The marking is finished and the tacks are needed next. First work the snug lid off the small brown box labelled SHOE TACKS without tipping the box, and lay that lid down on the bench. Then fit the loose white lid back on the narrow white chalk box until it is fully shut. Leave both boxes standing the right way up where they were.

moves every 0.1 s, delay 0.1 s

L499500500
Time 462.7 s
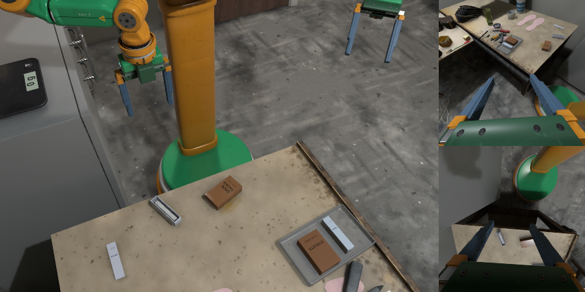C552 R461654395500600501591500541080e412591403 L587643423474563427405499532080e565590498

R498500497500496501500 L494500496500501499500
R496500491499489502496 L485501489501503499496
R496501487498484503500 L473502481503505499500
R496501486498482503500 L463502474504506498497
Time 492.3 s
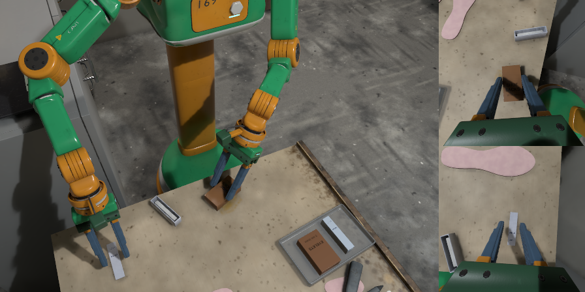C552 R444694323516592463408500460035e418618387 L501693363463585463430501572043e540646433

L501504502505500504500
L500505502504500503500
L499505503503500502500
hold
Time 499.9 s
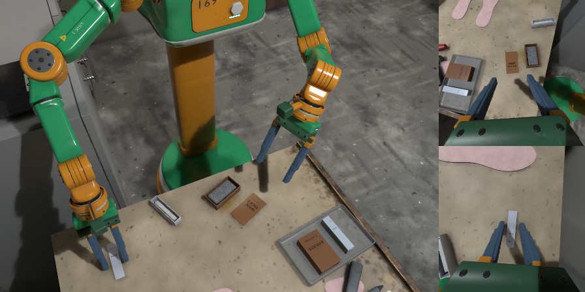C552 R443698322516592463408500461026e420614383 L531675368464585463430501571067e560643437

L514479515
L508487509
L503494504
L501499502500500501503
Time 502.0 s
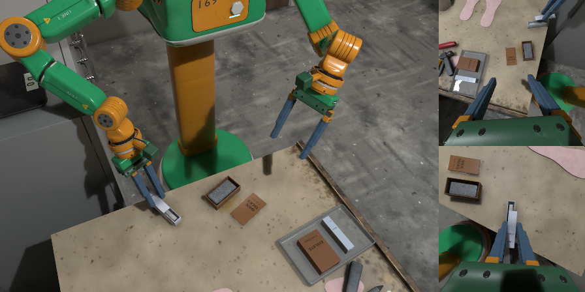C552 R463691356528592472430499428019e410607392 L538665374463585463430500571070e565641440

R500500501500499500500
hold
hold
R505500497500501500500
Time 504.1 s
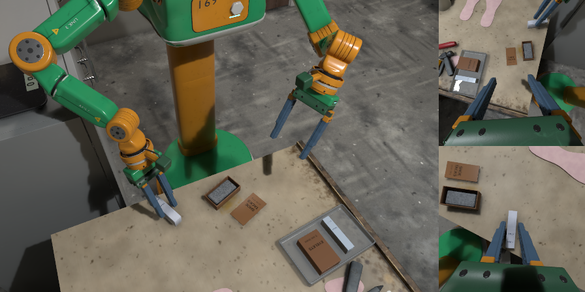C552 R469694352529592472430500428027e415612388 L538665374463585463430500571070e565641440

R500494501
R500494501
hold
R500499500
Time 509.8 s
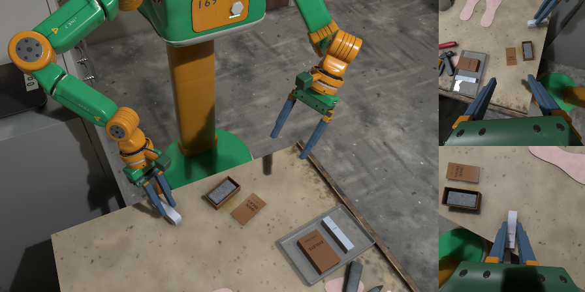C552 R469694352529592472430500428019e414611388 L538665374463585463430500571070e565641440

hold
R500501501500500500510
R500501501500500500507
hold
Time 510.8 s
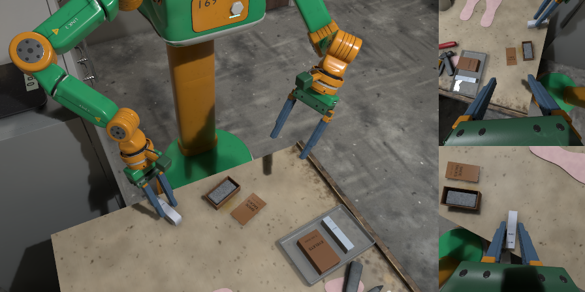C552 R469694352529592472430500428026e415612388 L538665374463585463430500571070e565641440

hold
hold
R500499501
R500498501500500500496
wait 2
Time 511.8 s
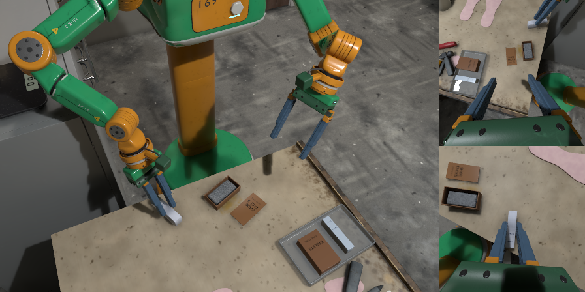C552 R469694352529592473430501428019e414611388 L538665374463585463430500571070e565641440

R500497501
R500495501
R500491501
R501489502
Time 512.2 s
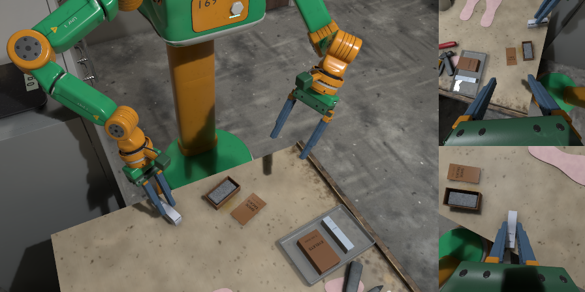C552 R469692352529592473430500428019e414611388 L538665374463585463430500571070e565641440

R501493502
hold
hold
R500504501
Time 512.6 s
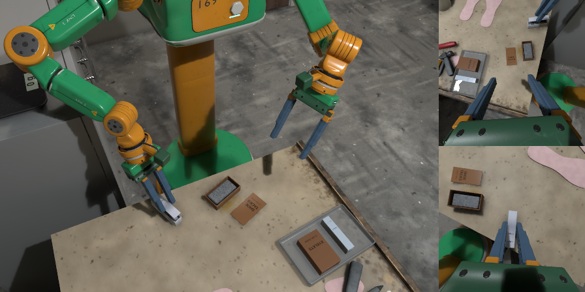C552 R469690352529592473430501428019e413610389 L538665374463585463430500571070e565641440

R500507501
R500507500
R500506501
R500505501
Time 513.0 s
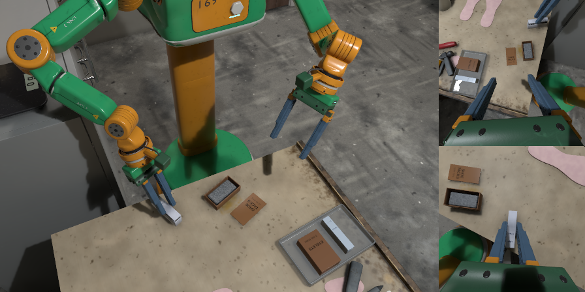C552 R469693352529592473431501428019e414611388 L538665374463585463430500571070e565641440

R500504501
hold
hold
hold
R500501501500500501510
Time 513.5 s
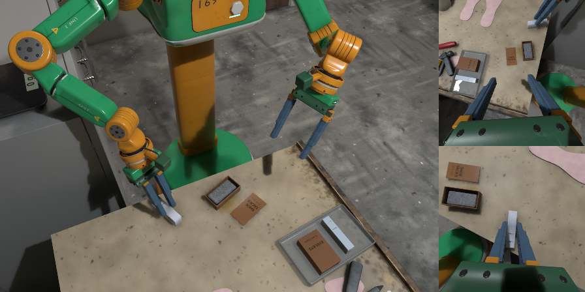C552 R469694352529592472430501428019e414611388 L538665375463585463430500571070e565641440

R500501501500500501508
hold
hold
R500497501
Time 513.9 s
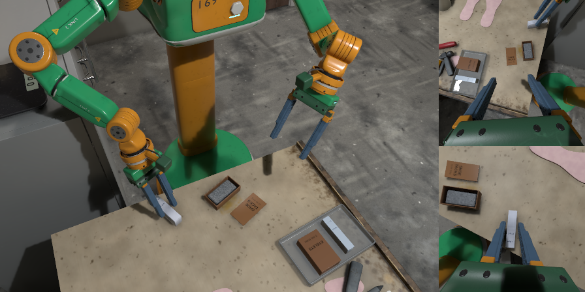C552 R469694352528592473430500428027e415612388 L538665374463585463430500571070e565641440

R500494501
R500494500
R500497500
hold
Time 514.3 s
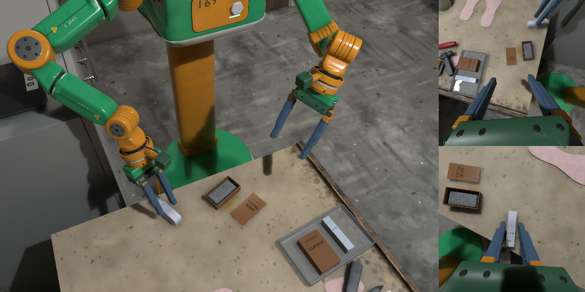C552 R469692352528592473431500428027e414611388 L538665374463585463430500571070e565641440

R501499501
R500499501499500500486
hold
hold
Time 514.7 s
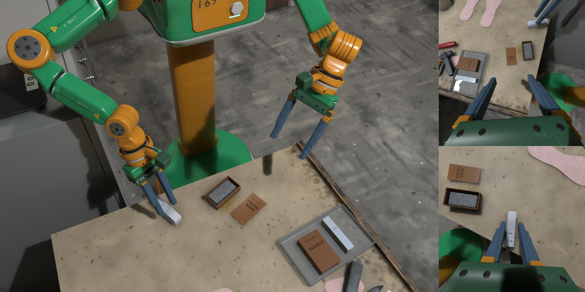C552 R469692352528592472430500428017e414611388 L538665374463585463430500571070e565641440

hold
R501501501
R501503501
R500505501
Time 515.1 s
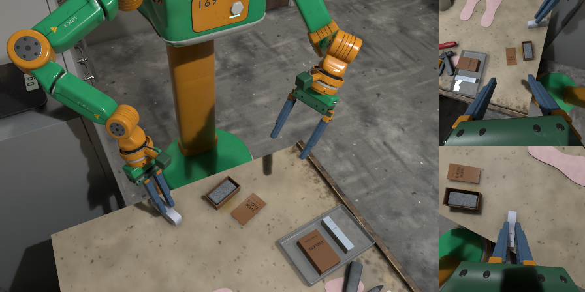C552 R469693352528592472431500428013e414611388 L538665374463585463430500571070e565641440

R500505501
R500504501
R500506501
R500506501501500500500
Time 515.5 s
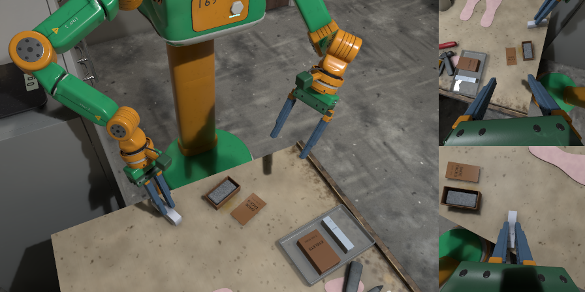C552 R469694352529591471431499428013e414612388 L538665375463585463430500571070e565641440

hold
hold
hold
R500500501
R500496501501500500513
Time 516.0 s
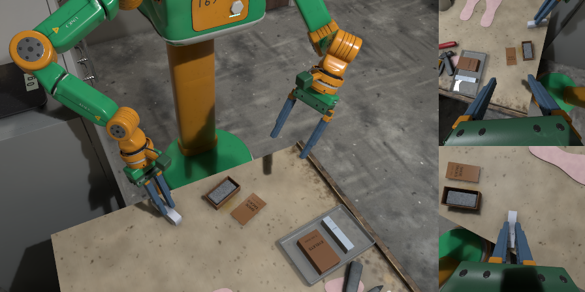C552 R469694352529591472431500428013e414612388 L538665375463585463430500571070e565641440

R500495501500500500500
hold
hold
R500500501
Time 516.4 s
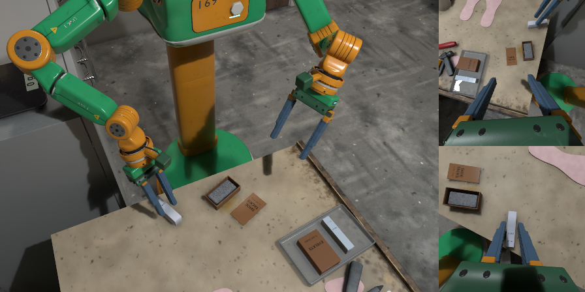C552 R469693352529592472430500428026e414611388 L538665374463585463430500571070e565641440

R500502501
R500503501
R500503500
R500502500
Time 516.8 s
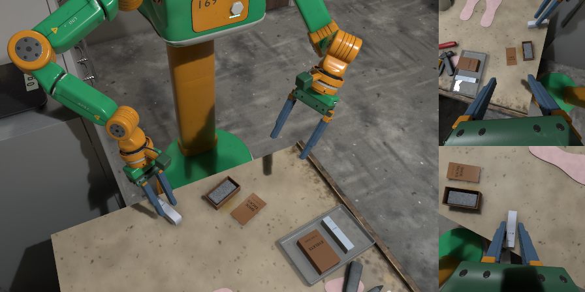C552 R469693353529592472431500428026e414611388 L538665374463585463430500571070e565641440

hold
hold
R501500502
hold
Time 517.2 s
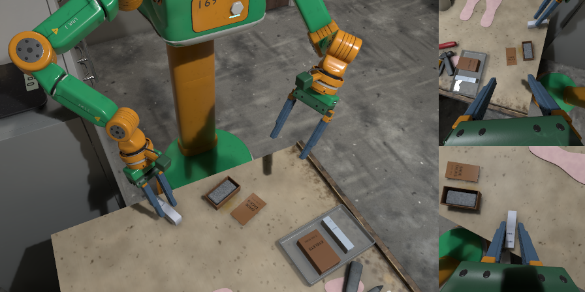C552 R469694352529592472430500428026e414612388 L538665374463585463430500571070e565641440

hold
hold
R501500501500500500497
hold
R500500501500500500497
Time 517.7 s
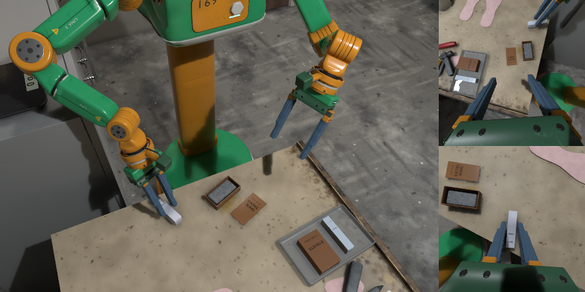C552 R470694353529592472430500428023e414612388 L538665374463585463430500571070e565641440

R500500501500500500497
R500500501500500500497
hold
R500500501500500500497
hold
R500499501
R500498501
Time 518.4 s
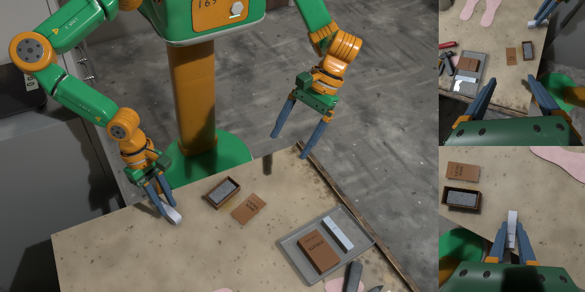C552 R469694353529592473430500428019e414612388 L538665374463585463430500571070e565641440

R500497501499500500497
hold
R500498501500500500500
hold
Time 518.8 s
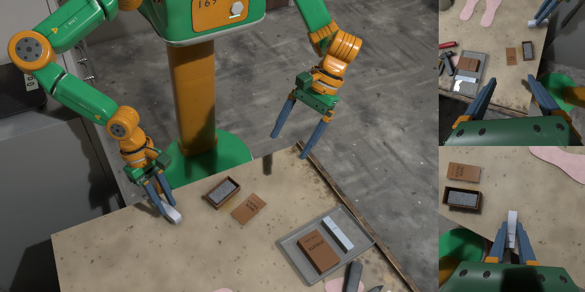C552 R469693353529592472431500428019e414611388 L538665374463585463430500571070e565641440

hold
hold
R501501501
R501502501
R500502501
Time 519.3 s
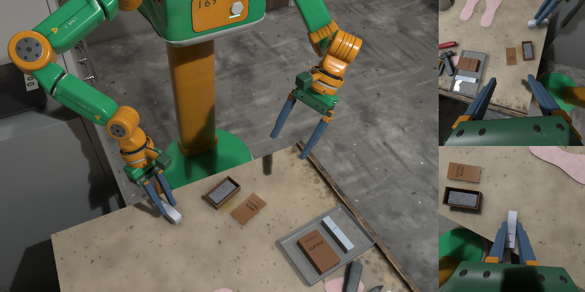C552 R470694353529592472431500428019e414611388 L538665374463585463430500571070e565641440

R500502501
hold
R500500501500500500509
hold
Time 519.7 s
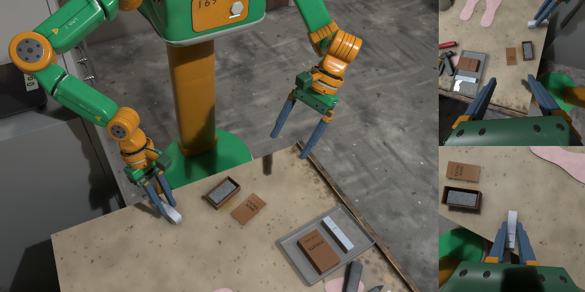C552 R469694353529592472431500428019e414612388 L538665374463585463430500571070e565641440

hold
hold
R500499501
R500496501
R500491501
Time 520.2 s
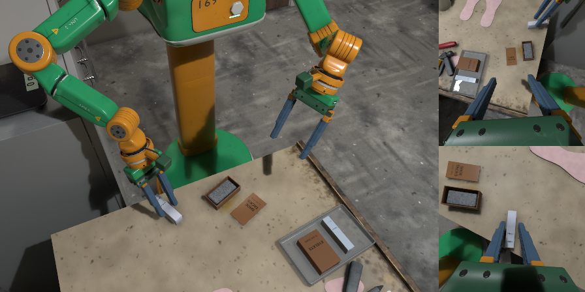C552 R469694353529592472431500428028e414612388 L538665374463585463430500571070e565641440

R500483501
R499476502500500500524
R494470506
R489467511500500500531
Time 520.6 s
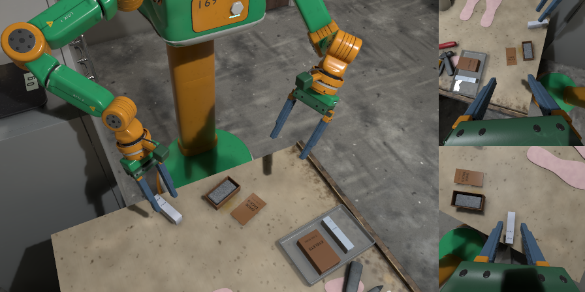C552 R469685353529592472430500428049e412608389 L538665374463585463430500571070e565641440

R488471512
R490479510
R495490506
R499497503
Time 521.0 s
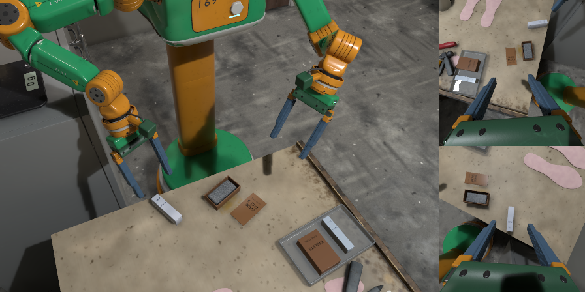C552 R464674358529592472430500428070e406601397 L538665375463585463430500571070e565641440

hold
hold
hold
hold
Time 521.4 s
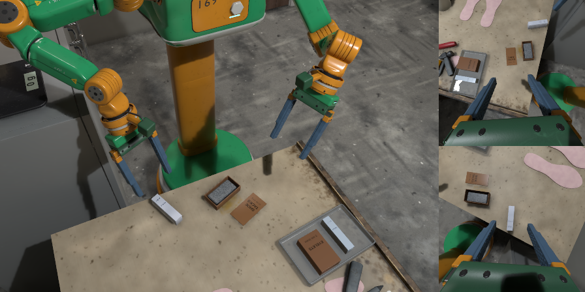C552 R464674358529592472430500428070e406601397 L538665374463585463430500571070e565641440

hold
hold
hold
hold
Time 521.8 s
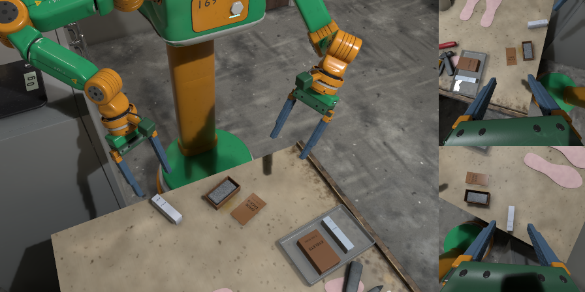C552 R464674358529592472430500428070e406601397 L538665374463585463430500571070e565641440

done
